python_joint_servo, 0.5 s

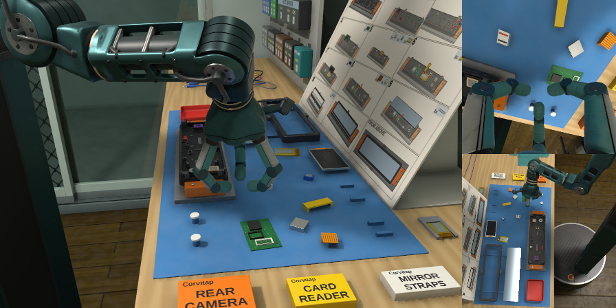R joints -5 2 92 41 -100 79, 373 100 54, 4 3 -100, 34 -94 -1, 30, tips 0 -24 136, 21 12 136, -20 12 136. Torso joints 811. Base. Camera 594 -423 370, -37 83 -41, 92 40 -2
arm.servo_j([-0.088, 0.030, 1.598, 0.708, -1.743, 1.383])
arm.gripper.move(0.030)
arm.move_thumb(0.000, -0.024, 0.136)
arm.move_index(0.021, 0.012, 0.136)
arm.move_middle(-0.020, 0.012, 0.136)
torso.move(0.811)
base.move(0.000, 0.000, 0.000)

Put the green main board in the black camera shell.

arm.servo_j([0.062, 0.125, 1.433, 0.701, -1.576, 1.533])
arm.move_middle(-0.021, 0.012, 0.136)
